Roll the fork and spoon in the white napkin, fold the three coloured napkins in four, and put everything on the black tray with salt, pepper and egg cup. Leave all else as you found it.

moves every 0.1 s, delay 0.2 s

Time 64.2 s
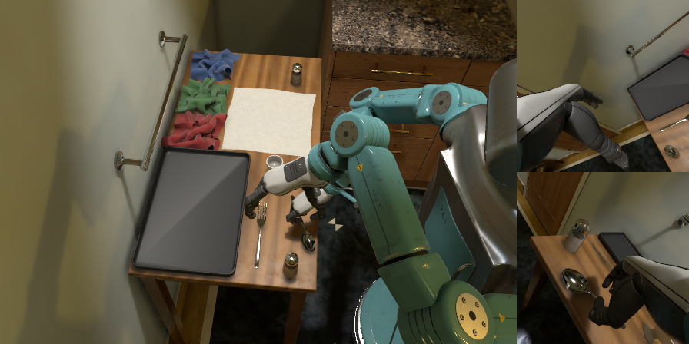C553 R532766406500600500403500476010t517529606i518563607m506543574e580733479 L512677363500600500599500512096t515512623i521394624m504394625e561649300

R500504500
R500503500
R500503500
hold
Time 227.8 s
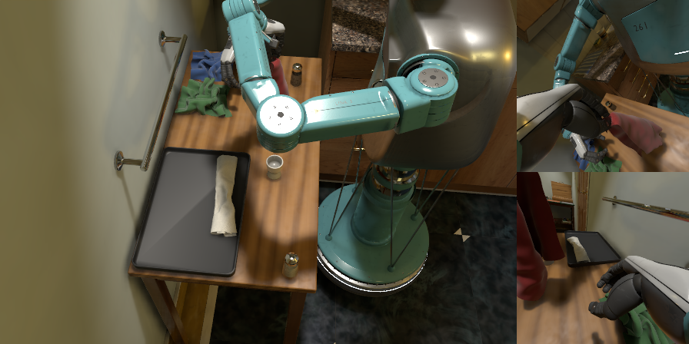C553 R488745521535586462427500432030t515524624i521569625m504569625e550681579 L509693486500600500443500418000t515456623i522444625m504446624e511665401

R499495499498503497500 L501499501500514500500
R500497499498502498500 L500499501500510500500
R500498499498502499500 L500500501500507500500
L500500500
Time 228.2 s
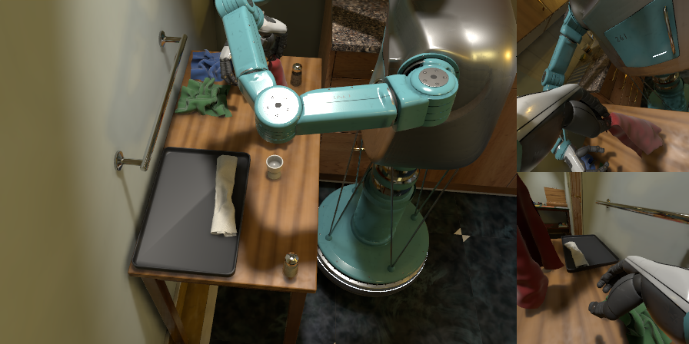C553 R487742520536583457424500435030t515524624i521569625m504569625e551681580 L510693486500600500426501433000t515456623i521444625m504446624e510664407

hold
hold
hold
hold
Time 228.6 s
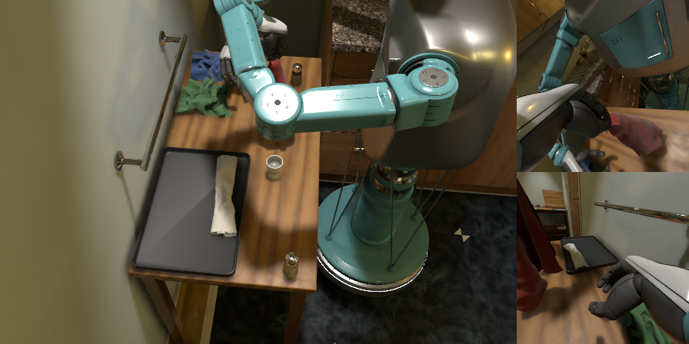C553 R487742520536582455423499437030t515524624i521569625m504569625e551681580 L510693486500600500423501436000t515456623i521444625m504446624e510664409

hold
hold
hold
hold
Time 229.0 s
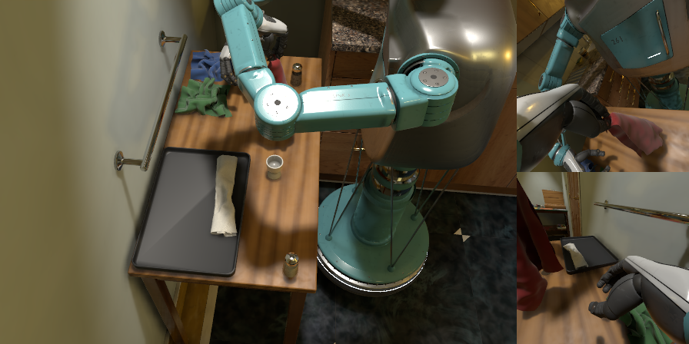C553 R487742520536582455423499437030t515524624i521569625m504569625e551681580 L510693486500600500423500436000t515456623i521444625m504446624e510664409

hold
hold
hold
hold
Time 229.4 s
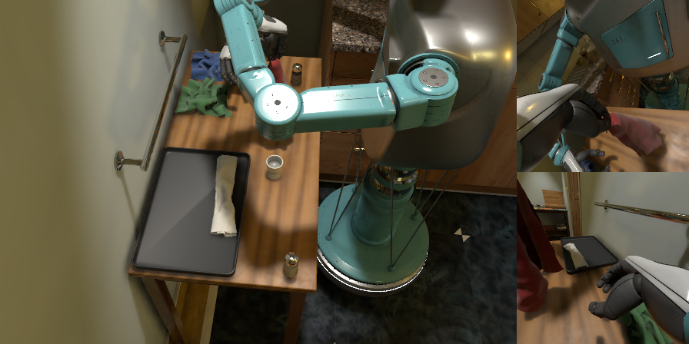C553 R487742520536582455423499436030t515524624i521569625m504569625e551681580 L510693486500600500423500436000t515456623i521444625m504446624e510664409

hold
hold
hold
hold
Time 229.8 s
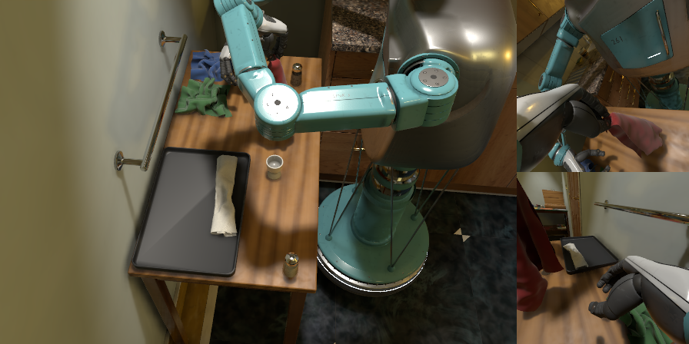C553 R487742520536582455423499436030t515524624i521569625m504569625e551681580 L510693486500600500423500436000t515456623i521444625m504446624e510664409

hold
R500500498500498500500
R500500494500496500500
R500499489500493500500t500504500i500498500m500499500
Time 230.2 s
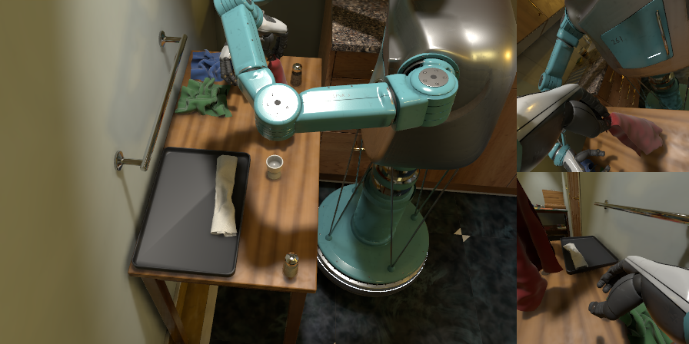C553 R488742520536582456423499436030t515524624i521569625m504569625e551681580 L510693486500600500423500436000t515456623i521444625m504446624e510664409

R501498484501491500500t500502500i500499500
R501498480501488500500t500502500i500498500e485498480
R501498477500487500500t500506499i500496499m500497500e483498475
R501498476500486500500t500501500i500499500m501500500
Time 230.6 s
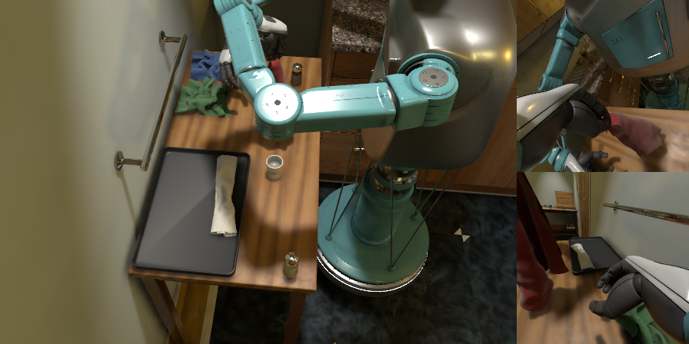C553 R488742515541582460430500428027t515526624i521568625m504569625e548682576 L510693486500600500423500436000t515456623i521444625m504446624e510664409

R502497476500486500500t500504499i500498499m500499499
R502498476500485500500t500499500i500501500m500499500
R501498476500486500500t500503500i500498500m500498500
R502498478501487499500t500498501i500502501m500501501
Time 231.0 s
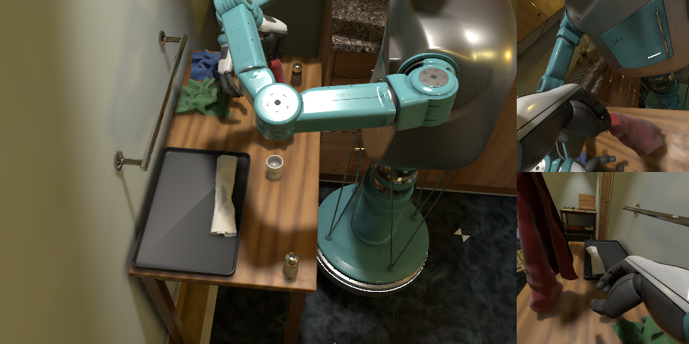C553 R489741506548582469446500416022t516530624i521565625m504567625e541681565 L510693486500600500423500436000t515456623i521444625m504446624e510664409

R502498481501489500500t500503500i500498500m500499500
R501499486500492500500t500498500i500501500
R500499491500495500500m500499500
hold
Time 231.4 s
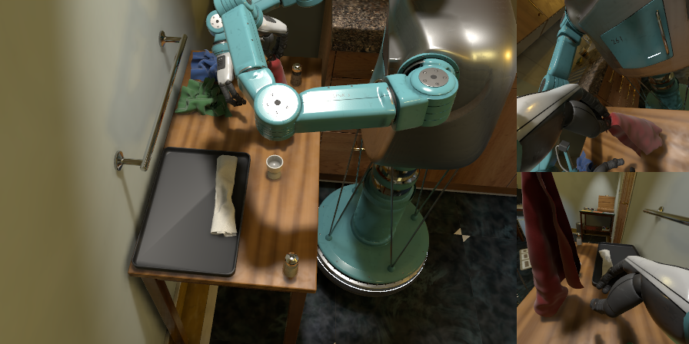C553 R490740497553582479462500407020t516530624i521565625m504566625e536682550 L510693486500600500423500436000t515456623i521444625m504446624e510664409

R500500499
R500500501500500500500
hold
R500500500
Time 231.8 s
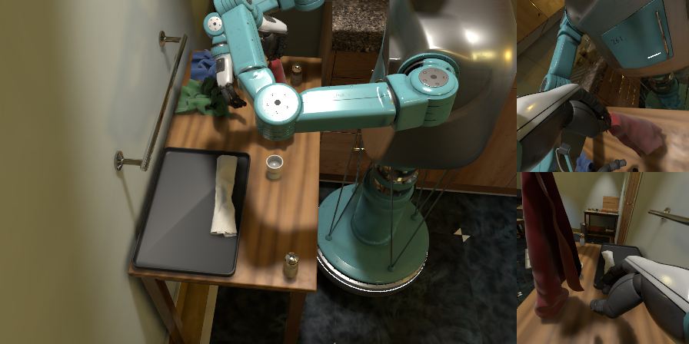C553 R490740496554582480465500406023t515528624i521566625m504566625e535682545 L510693486500600500423500436000t515456623i521444625m504446624e510664409

R501501499
R503501498
R506503497
R510504495
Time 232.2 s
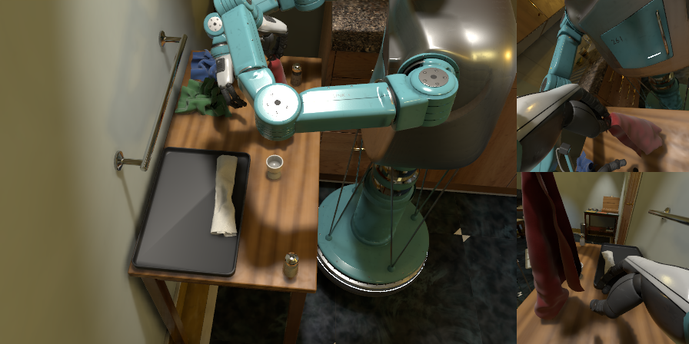C553 R490740496554582480465500406023t515528624i521566625m504566625e535682545 L510693486500600500423500436000t515456623i521444625m504446624e510664409

R513505493
R516506491
R517506491499500500500e504501515
R515506492e504500513
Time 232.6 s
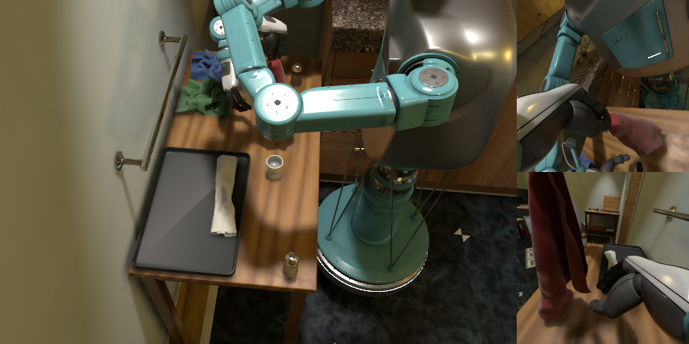C553 R494742493554582481465501406023t515528624i521566625m504566625e537683551 L510693486500600500423501436000t515456623i521444625m504446624e510664409

R511504494
R508504496
R505502498
hold
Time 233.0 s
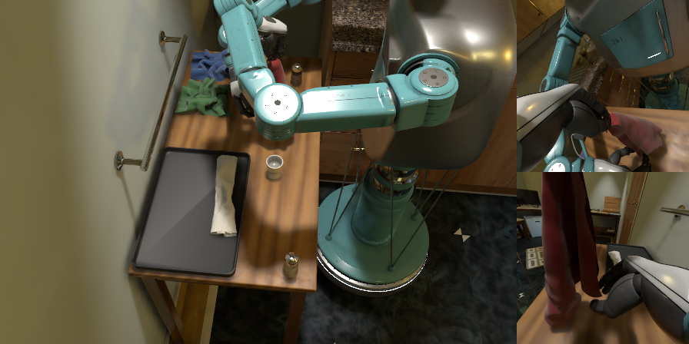C553 R500744490554582480465500406023t515528624i521566625m504566625e539683557 L510693486500600500423501436000t515456623i521444625m504446624e510664409

hold
hold
R500498499t500503500i500496500m500497500
R501496499t500504500i500498500m500498500
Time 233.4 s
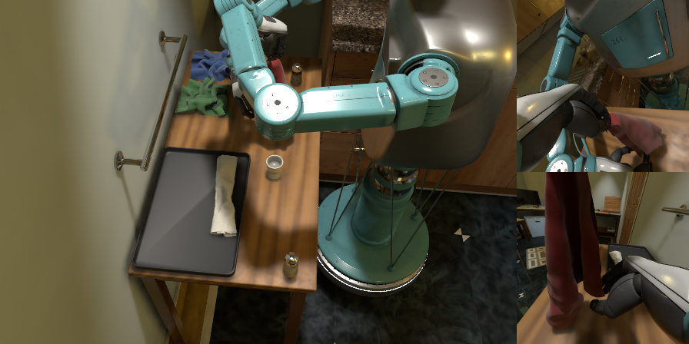C553 R501744490554582480465500406023t515528624i521566625m504566625e539684557 L510693486500600500423500436000t515456623i521444625m504446624e510664409

R501497499t500500501i500499500
Rt500503500i500496500m500495500
Rt500503500
Rt500505500m500495500
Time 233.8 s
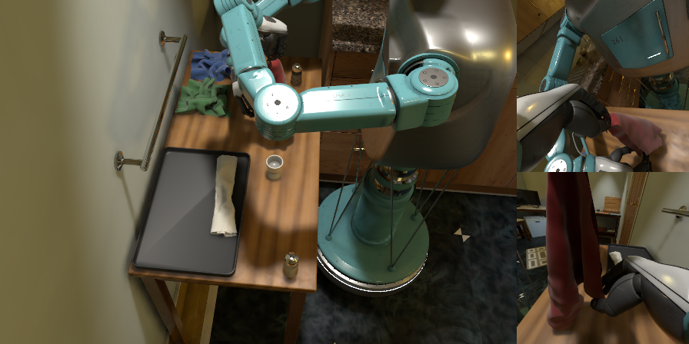C553 R501743489554582480465500406019t515530624i521564625m504564625e539683558 L510693486500600500423500436000t515456623i521444625m504446624e510664409

Ri500496500m500495500
Rt500504500i500496500m500495500
Rt500504500i500496500m500495500
Rt500504500i500495500m500495500
